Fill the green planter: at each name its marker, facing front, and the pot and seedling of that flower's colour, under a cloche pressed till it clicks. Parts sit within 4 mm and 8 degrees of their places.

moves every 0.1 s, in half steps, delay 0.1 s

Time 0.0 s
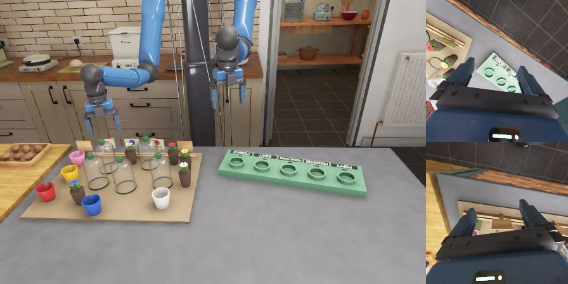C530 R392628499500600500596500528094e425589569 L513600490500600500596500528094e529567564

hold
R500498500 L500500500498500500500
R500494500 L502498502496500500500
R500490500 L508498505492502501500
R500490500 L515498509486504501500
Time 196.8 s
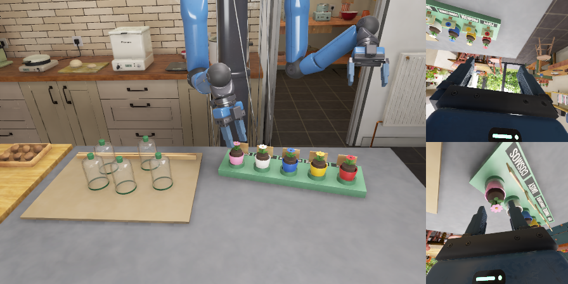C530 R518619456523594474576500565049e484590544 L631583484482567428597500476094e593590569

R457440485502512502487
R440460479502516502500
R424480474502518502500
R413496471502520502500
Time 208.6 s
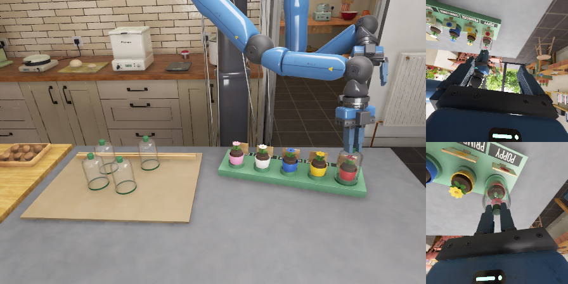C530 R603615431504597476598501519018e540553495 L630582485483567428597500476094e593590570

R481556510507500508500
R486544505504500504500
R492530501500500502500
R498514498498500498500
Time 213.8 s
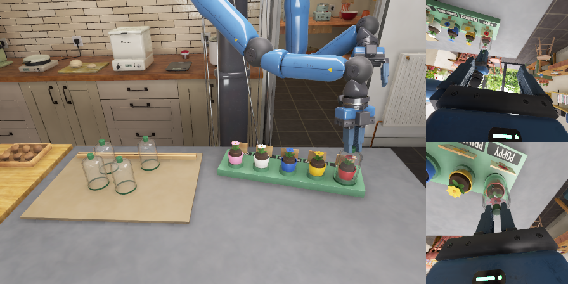C530 R603615430504597475598500519026e539555496 L631582484482567428597500476094e593590569

hold
R500500500
hold
hold
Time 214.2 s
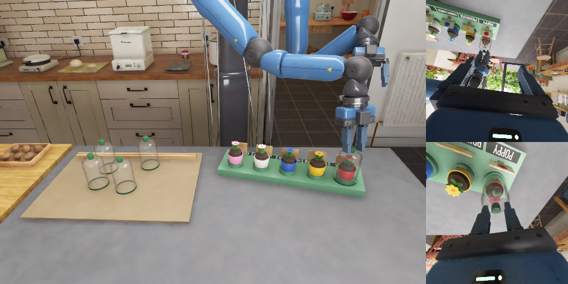C530 R603615430505597475598500519033e539556497 L631583484482567428597500476094e593590569

hold
R500492500
R498482500
R494468500
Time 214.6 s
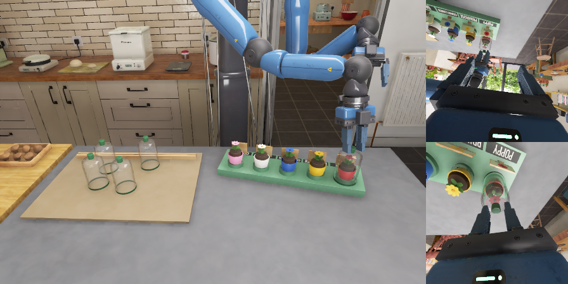C530 R603614430505597474598500519033e539556497 L631583484482567428597500476094e593590569

R488456501
R472450500
R452452502500502500500
R432462501500504500500
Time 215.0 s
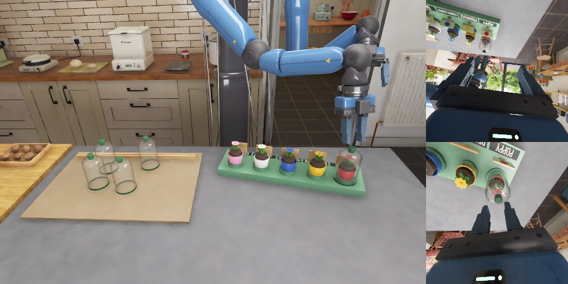C530 R600605430505597474598500519033e537558497 L631583484482567428597500476094e593590569

R416478501
R402492502502504502500
R394502502502506502503
R392508501500506500500
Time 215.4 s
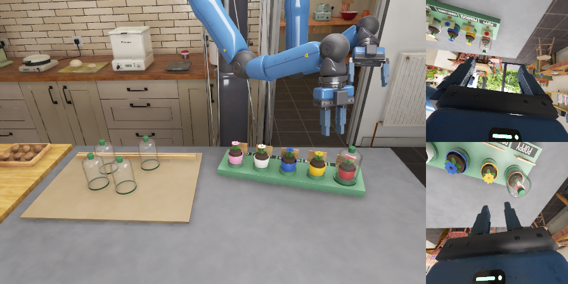C530 R582600430505597475599499516033e526568500 L631583484482567428597500476094e593590569

R392508501500504500500
R394508502500504502500
R394510502500506502500
R394510500500506502500
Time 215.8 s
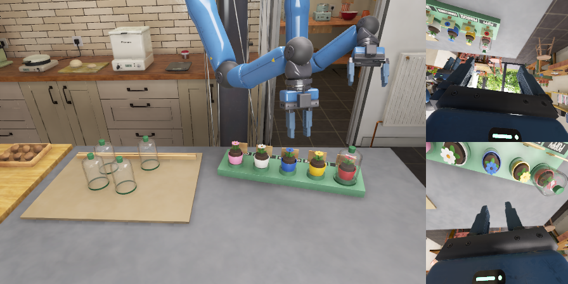C530 R558601431504597474599499513036e513577505 L631583484482567428597500476094e593590569

R392508501500504502500
R394508502500504500500
R394508502500506500500
R394508502500506502500
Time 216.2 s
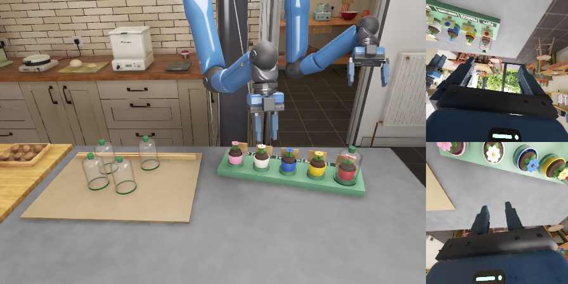C530 R535603431503597474600499509036e501582510 L631583484482567428597500476094e593590569

R394508500500504502500
R394508500500504502500
R394508502500506500500
R394508502500506500500
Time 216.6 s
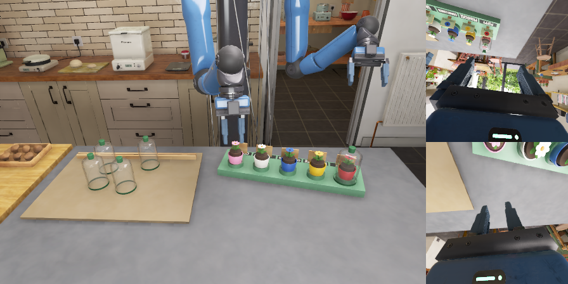C530 R511605431502597474600500506036e492585515 L631583484482567428597500476094e593590569

R394508502500504502500
R396508500500504502500
R396508500500506502500
R394506502
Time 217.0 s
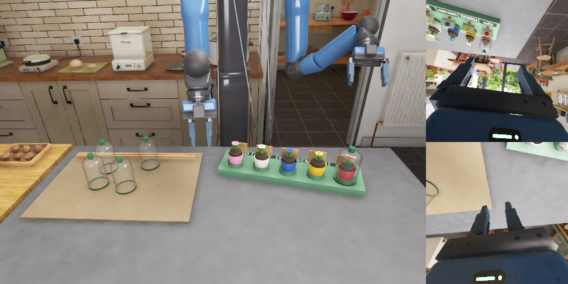C530 R488607432501597474600499502036e485587518 L631583484482567428597500476094e593590569

R394506502500504500500
R394508500500506500500
R394508500500506502500
R394508502500504502500
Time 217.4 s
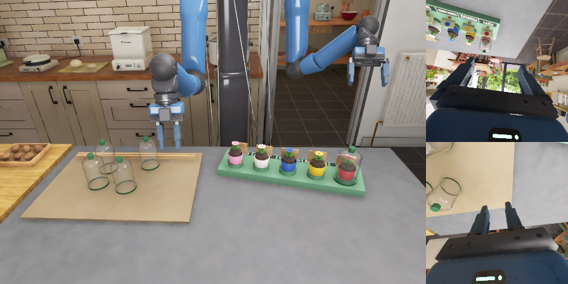C530 R464609432500597474600499499036e479586517 L631583484482567428597500476094e593590569

R396506502500504502500
R400506502500506502500
R406508501
R422506500500504500500
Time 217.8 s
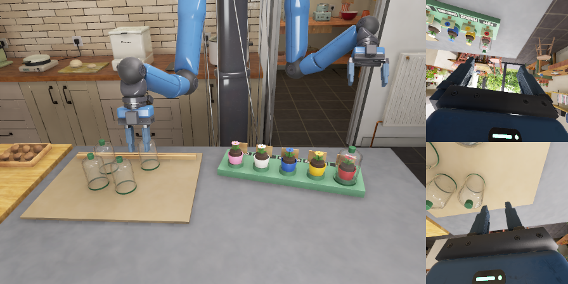C530 R441610432499597475600500495036e472585514 L631583484482567428597500476094e593590569

R438504501
R460504501
R478500500
R492498501
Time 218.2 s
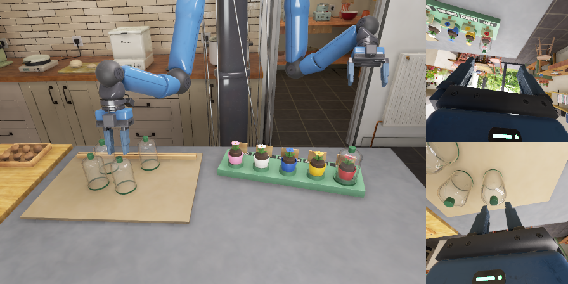C530 R427612432499597475600499493036e466583512 L630582484482567428597500476094e593590569

hold
hold
hold
hold
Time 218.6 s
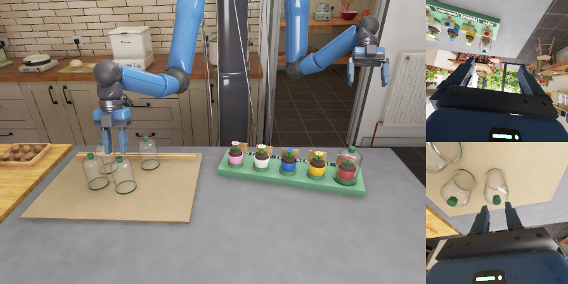C530 R426612433498597475600500493036e466582512 L631583484482567428597500476094e593590569

R500508500
R502518502
R502524502
R502526500498502500500
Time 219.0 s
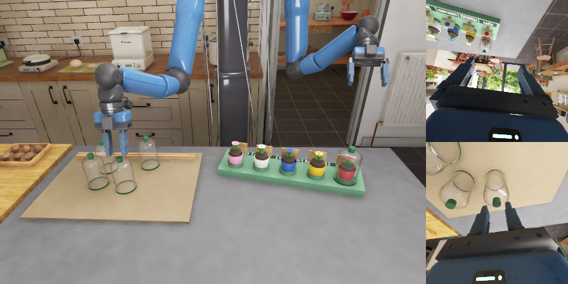C530 R426614433498597475600500493036e466583512 L631583484482567428597500476094e593590569

R502524500
R500520500500500500472
R500512500
R500506500
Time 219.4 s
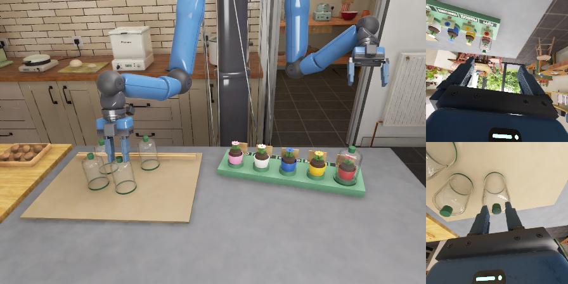C530 R426619433498597474600500493036e467583514 L631583484482567428597500476094e593590569

hold
hold
hold
hold
hold
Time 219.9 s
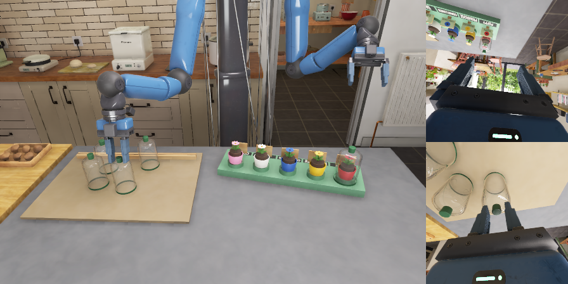C530 R426619433498597474600500493027e467583514 L631583484482567428597500476094e593590569

hold
hold
R502500500
R506492502
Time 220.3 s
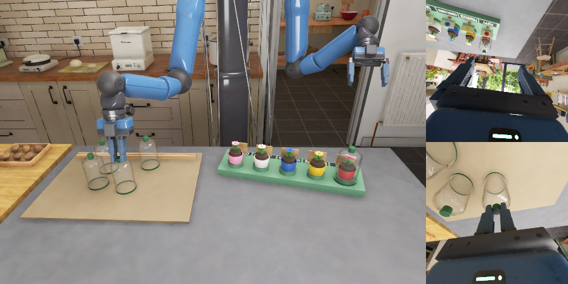C530 R426619433498597474600500493018e467583514 L631583484482567428597500476094e593590569

R518480501
R532470501500498500500
R554464502500496500500
R572464502
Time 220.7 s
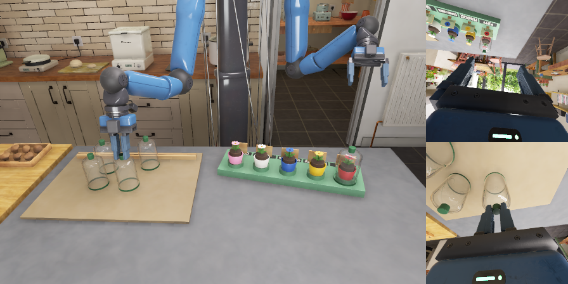C530 R430616433498597474600500493018e469584514 L630582484482567428597500476094e593590569

R586468501500496500500
R596472502500494500500
R600474502496494500500
R600476502494496500500
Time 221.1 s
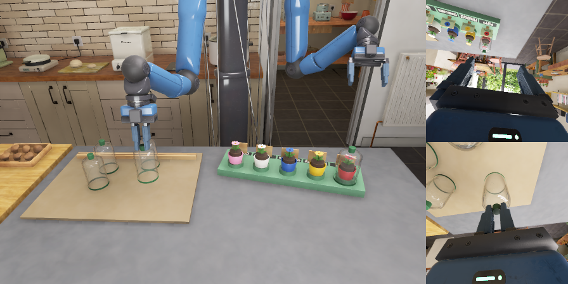C530 R449608433499597474600501497018e475586516 L631583484482567428597500476094e593590569

R602476500492496501500
R602476500490494499500
R602474500488494499500
R602474500488494497500
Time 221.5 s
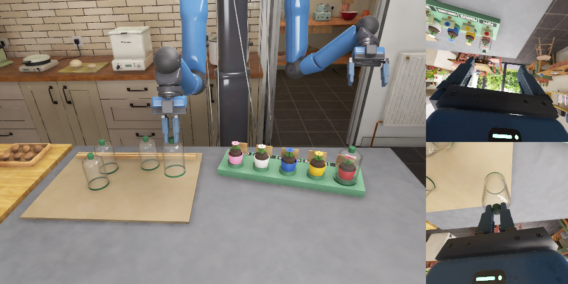C530 R471603433499595468600501500018e482587521 L631583484482567428597500476094e593590569

R602476498490494497500
R602476500492494497500
R602476500494496494500
R602476502494496494500
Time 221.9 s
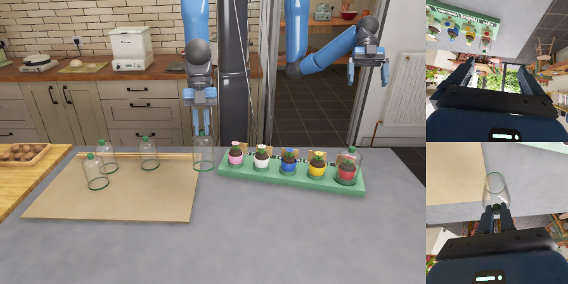C530 R494598433502592461600500504018e487588523 L631583484482567428597500476094e593590569

R604476502496494494500
R604474502496494494500
R602476502498494494500
R602480502500494496500
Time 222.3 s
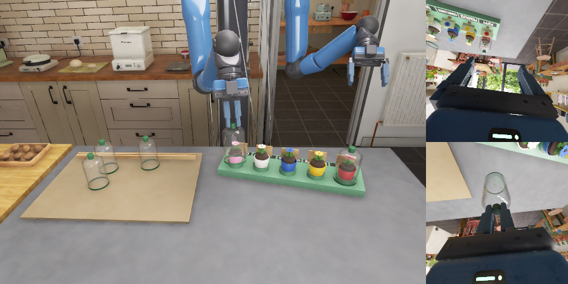C530 R517592434506590457600497508018e493587520 L631583484482567428597500476094e593590569

R604482502502494496500
R605486504502494496500
R605490504504494496500
R605494504504494498500
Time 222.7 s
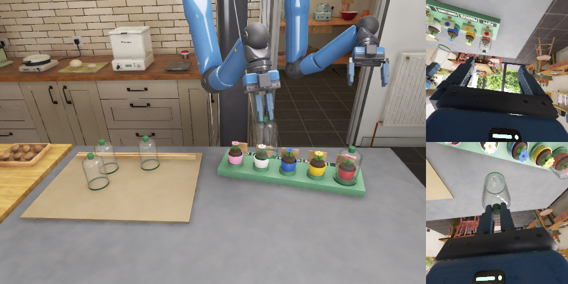C530 R540589434510590458599494512018e502584514 L631583484482567428597500476094e593590569

R603496504506494500500
R603498506508494503500
R597502506510494505500
R587508505513496507500
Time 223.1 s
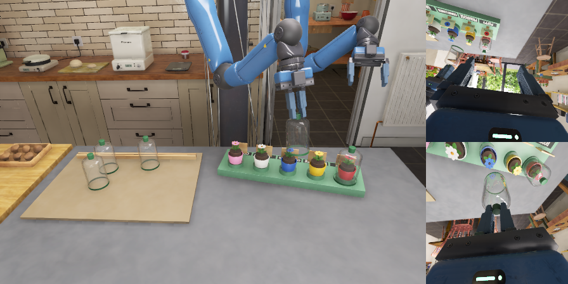C530 R563588435511592463599494516018e514578508 L631583484482567428597500476094e593590569

R571510504513496509500
R553510506511496509500
R530510504508498505500
R514508503
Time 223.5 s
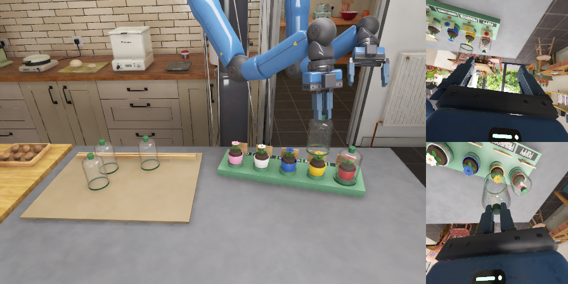C530 R580590436506596472598499518018e525570503 L631583484482567428597500476094e593590569

R504502502502500500500
hold
hold
R500500500
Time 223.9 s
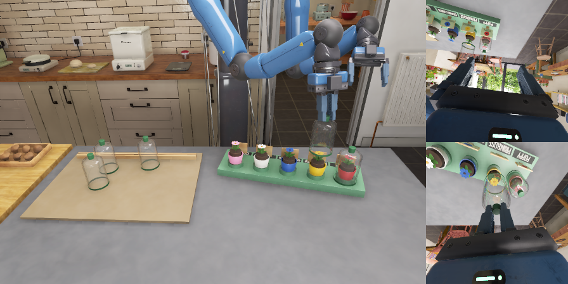C530 R582591436505597474598500518018e527569502 L631583484482567428597500476094e593590569

hold
hold
hold
R498506502
R498514504
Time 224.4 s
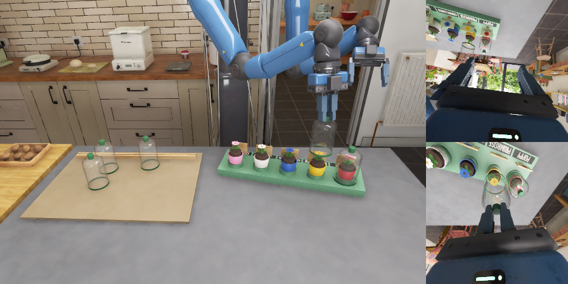C530 R582592436505597474598500518018e527569502 L631583484482567428597500476094e593590569

R498526504
R500536502
R500546500
R500550500
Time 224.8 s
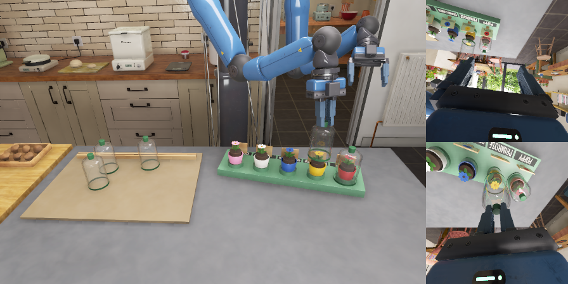C530 R581597437505597474598500518018e525570504 L631583484482567428597500476094e593590569

R498548500
R498542500
R500534502
R500528502
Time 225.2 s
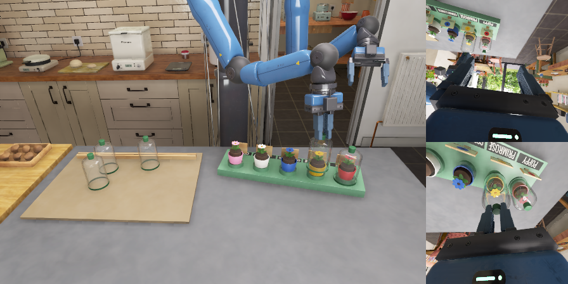C530 R581608437505597474598500518018e523573506 L631583484482567428597500476094e593590569

R500520500
R500516500
R500514500
R500512500
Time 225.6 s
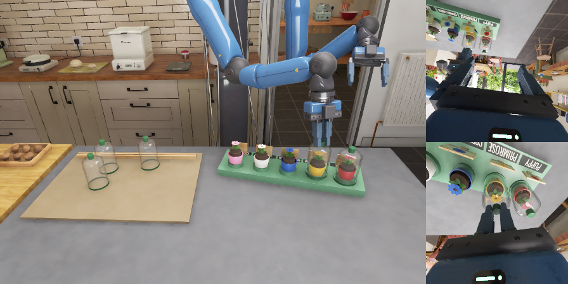C530 R582613437505597474598500518018e523573506 L631583484482567428597500476094e593590569

R500508500
hold
hold
R498504502
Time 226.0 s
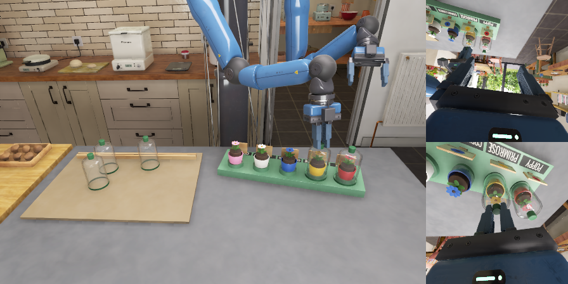C530 R582615437505596474598500518018e522574507 L631582484482567428597500476094e593590569

R496510502502500502500
R494520502506500506500
R492532505507500507500
R489542507509498507500
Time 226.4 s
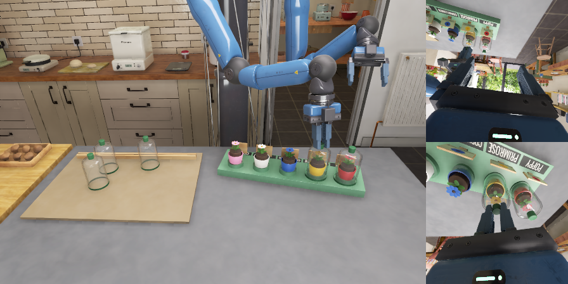C530 R581615437505597475598500518018e523573506 L631582484482567428597500476094e593590569

R487548507509498507500
R486552505509500507500
hold
R489550507
